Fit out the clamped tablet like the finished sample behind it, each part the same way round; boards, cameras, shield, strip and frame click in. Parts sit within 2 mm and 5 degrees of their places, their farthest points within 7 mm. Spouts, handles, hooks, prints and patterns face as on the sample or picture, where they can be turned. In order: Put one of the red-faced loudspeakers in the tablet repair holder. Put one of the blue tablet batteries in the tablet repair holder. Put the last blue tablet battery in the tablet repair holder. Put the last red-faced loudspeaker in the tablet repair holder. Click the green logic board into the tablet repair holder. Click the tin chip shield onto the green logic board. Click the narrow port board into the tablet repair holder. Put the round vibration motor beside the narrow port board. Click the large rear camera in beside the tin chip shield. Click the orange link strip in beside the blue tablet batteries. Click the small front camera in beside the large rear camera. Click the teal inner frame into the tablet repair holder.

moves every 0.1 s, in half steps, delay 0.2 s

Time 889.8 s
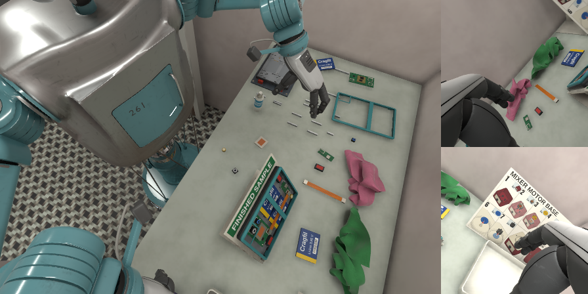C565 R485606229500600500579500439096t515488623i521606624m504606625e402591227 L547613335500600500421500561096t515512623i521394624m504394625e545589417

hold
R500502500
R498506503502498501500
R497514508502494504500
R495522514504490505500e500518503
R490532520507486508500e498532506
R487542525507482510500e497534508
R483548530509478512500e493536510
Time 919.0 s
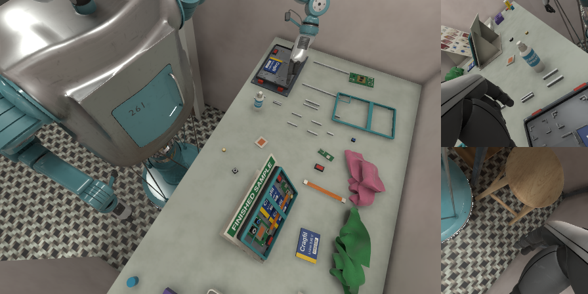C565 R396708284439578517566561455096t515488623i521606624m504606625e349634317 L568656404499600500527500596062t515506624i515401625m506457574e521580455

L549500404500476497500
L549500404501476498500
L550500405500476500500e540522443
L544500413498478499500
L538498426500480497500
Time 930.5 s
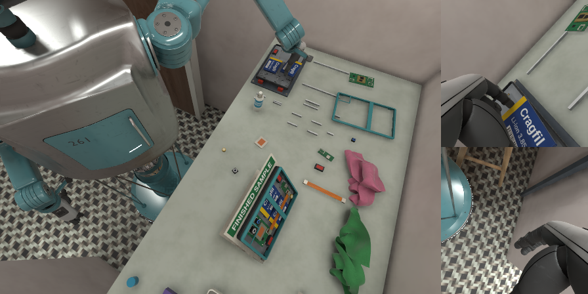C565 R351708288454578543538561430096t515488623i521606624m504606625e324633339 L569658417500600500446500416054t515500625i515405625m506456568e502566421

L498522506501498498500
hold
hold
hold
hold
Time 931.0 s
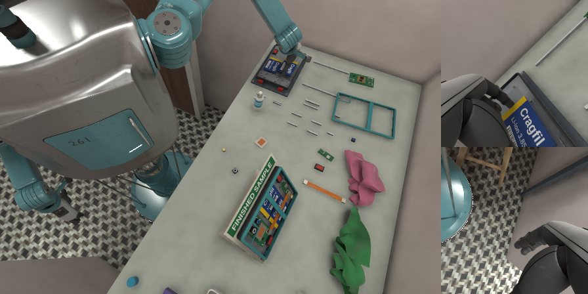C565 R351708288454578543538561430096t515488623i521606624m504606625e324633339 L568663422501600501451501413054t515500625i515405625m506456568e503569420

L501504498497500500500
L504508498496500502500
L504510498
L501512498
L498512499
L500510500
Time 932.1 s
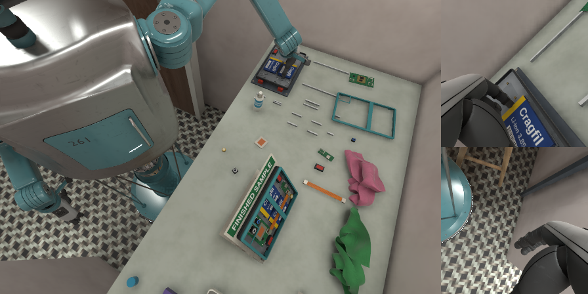C565 R351708288454578543538561430096t515488623i521606624m504606625e324633339 L569667421500600499451499413054t515500625i515405625m506456568e505571420

L499498502500498500500
L499500502
L500502500t500495500i500506501
hold
hold
hold
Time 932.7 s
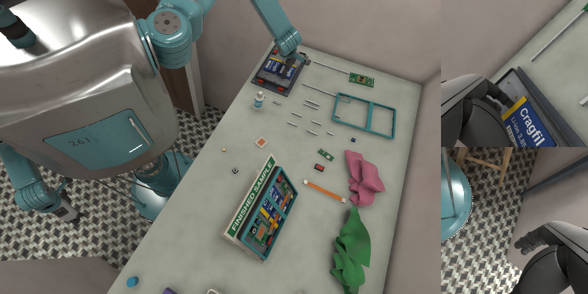C565 R351708288454578543538561430096t515488623i521606624m504606625e324633339 L569667421500600499452499412054t515500625i515405625m506456568e505571420

Lt500497500i500503500
Lt500500501i500499500
Lt500501500
Lt500502500i500498500
Lt500502500i500498500
Lt500503500i500497500
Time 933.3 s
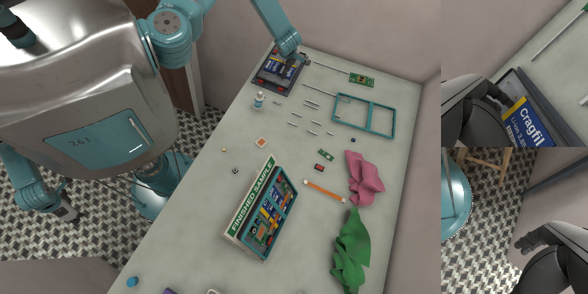C565 R351708288454578543538561430096t515488623i521606624m504606625e324633339 L569667421500600499452499412057t515501624i515403625m506456568e505571420

Lt500503500i500499500m500500501
Lt500504500
Li500499500
Lt500505499
L500490497
L500470493t500506498e486488505
L503460470t500498499i500506500m500501506
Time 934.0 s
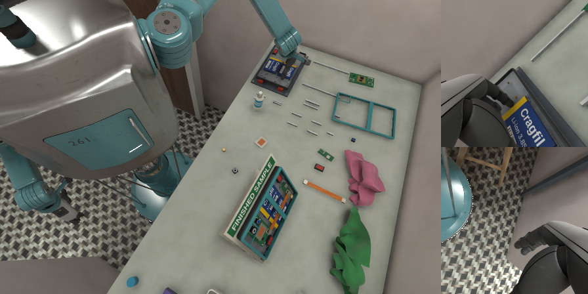C565 R351708288454578543538561430096t515488623i521606624m504606625e324633339 L569667421500600499452499412058t515502625i515402625m506456568e505571420

L507470433t501490500i500512495
L512486404t501487495i500512493
L513496392t500486488i500511486
L512502390501500498500t500487483i501511486
L512504390t500490487i501511490e563528459
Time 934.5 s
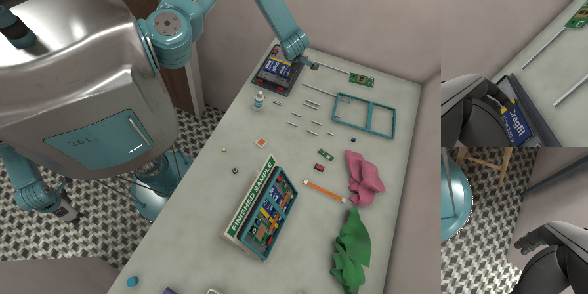C565 R351708288454578543538561430096t515488623i521606624m504606625e324634339 L571660406500600499452499412044t516495622i515414620m506457574e507569418

L513504388t501489493i501510496e562530454
L513504388502500501500t501490497i501506499e563528445
L512506390t501493499i501505500
L512504390i500501500
L514504391501502498500t500500499i501505498m500500499
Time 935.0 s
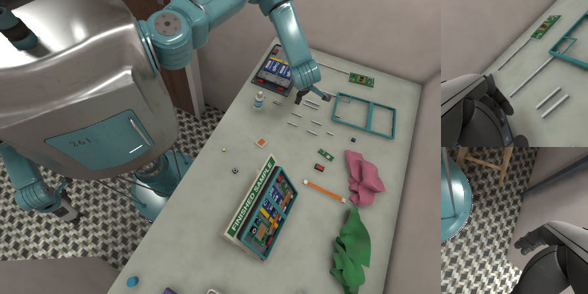C565 R351708288454578543538561430096t515488623i521606624m504606625e324634339 L574661379501600500452500412020t516478607i517429608m506457574e524575407

L514504391t500504500i500502500m500499500
L513504388t500499500i500503500m499500500
L513504388t501497501i500501501m500500501
L512504390501500498500e538516401
L512504390t500498499i500503499m500500499e531510398
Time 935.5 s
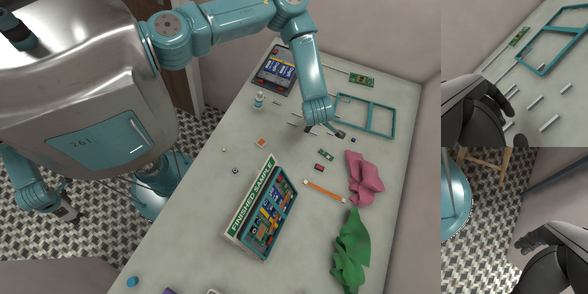C565 R351708288454578543538561430096t515488623i521606624m504606625e324634339 L578662347501600501451502413016t517476606i517433607m506456574e539582386

L513504395t500493497i501508497m500500497e521512401
L510504406t500499500i500501500m500499500
L506504425502500501500i499497501m500500501
L506502445
L505500466
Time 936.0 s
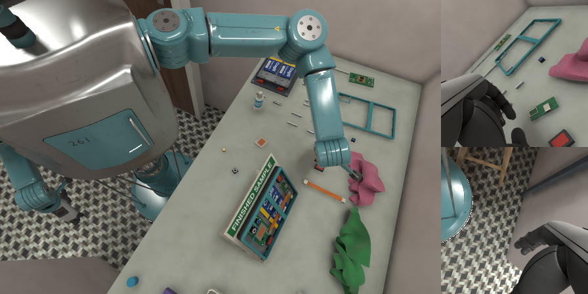C565 R351708288454578543538561430096t515488623i521606624m504606625e324633339 L581663320501600502452503413008t517470605i518437607m506456573e546586361

L502500487
hold
hold
L500500500
L500502500
L504516498
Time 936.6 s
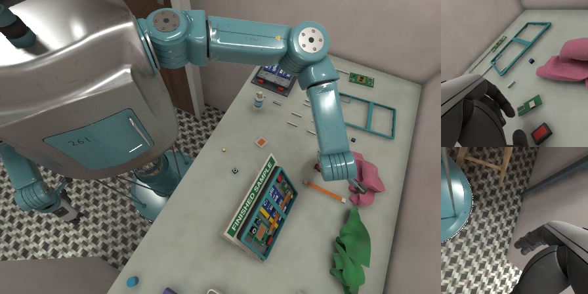C565 R351708288454578543538561430096t515488623i521606624m504606625e324633339 L582663314501600503451503413012t517472606i517434608m506456574e546587352

L507532498
L507544498
L507548498
L504542498
L501534498
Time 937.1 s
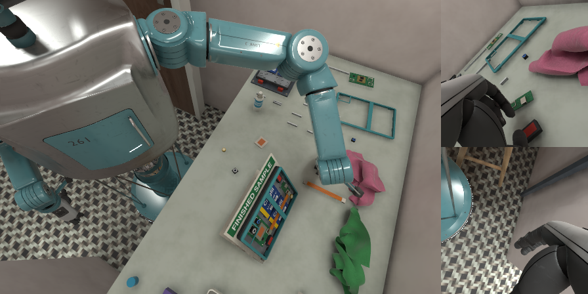C565 R351708288454578543538561430096t515488623i521606624m504606625e324633339 L583670313501600503452503413012t517472606i517434608m506456574e546590350

L501518498
hold
L500500500
hold
Lt500497500i500503500
Lt500495500i500505500
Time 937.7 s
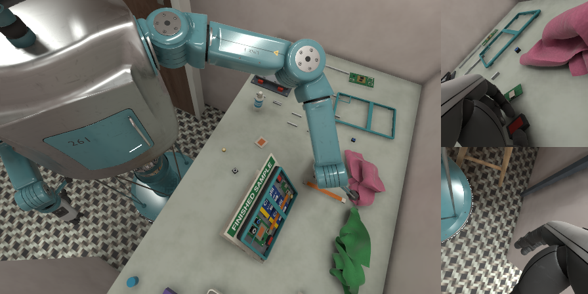C565 R351708288454578543538561430096t515488623i521606624m504606625e324633339 L584676313501600503451503413012t517472606i517434608m506456574e545593347

hold
Li500505500
Li500505500
Lt500502500i500501500
Lt500500499i500502499
Lt501498498i501502498m500500497
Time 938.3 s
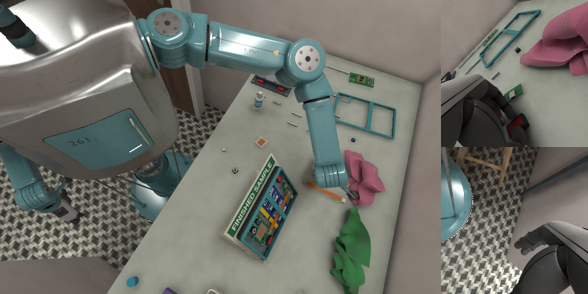C565 R351708288454578543538561430096t515488623i521606624m504606625e324633339 L584676313501600503451503413005t517468607i518439608m506457574e545593347

Lt501496498i501504498
Li501505498m500500497
L500496500i501506498m500500497
L500478500t500496498m500500497
L500456503t500495498i501507497m500500497
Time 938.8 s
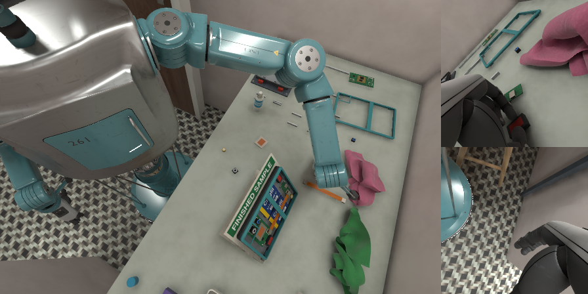C565 R351708288454578543538561430096t515488623i521606624m504606625e324633339 L584676313501600503451503413005t518468606i518439608m506457571e545593347

L499434514e507464535
L495422534t500495497m500500497
L486440562
L480470590
L479490606m500499498
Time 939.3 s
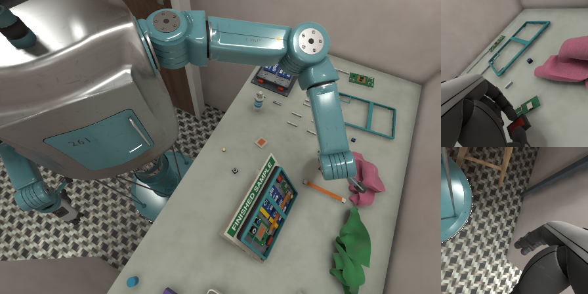C565 R351708288454578543538561430096t515488623i521606624m504606625e324634339 L583663316501600503451503413005t518468607i518440608m506456567e546587355

L477498608
L479500606
L479502606m500499498
L479500606e458486591
L479500606
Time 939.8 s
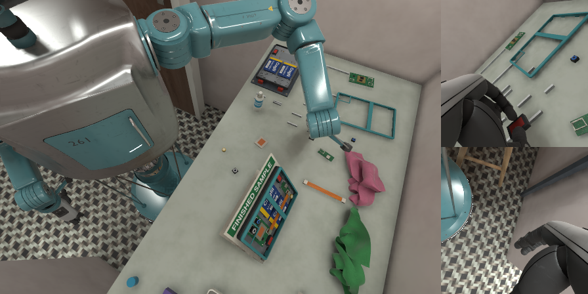C565 R351708288454578543538561430096t515488623i521606624m504606625e324634339 L578659340501600503451503413005t518468607i518440608m506456564e541582381

L479500606
L477500608
L476500607e436478570
L479500606e432478564
L479502606e430476558
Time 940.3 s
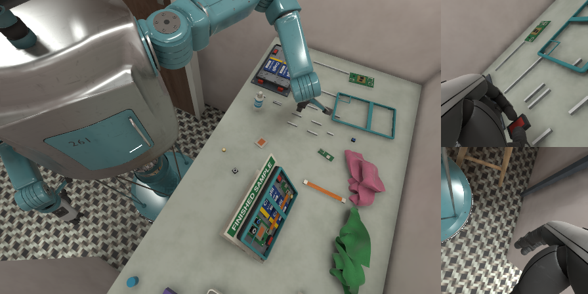C565 R351708288454578543538561430096t515488623i521606624m504606625e324634339 L571659371501600503451503413006t518468607i518440608m506455562e528577403

L478502603
L480508594
L484516578
L490526550501498498500
L496530522
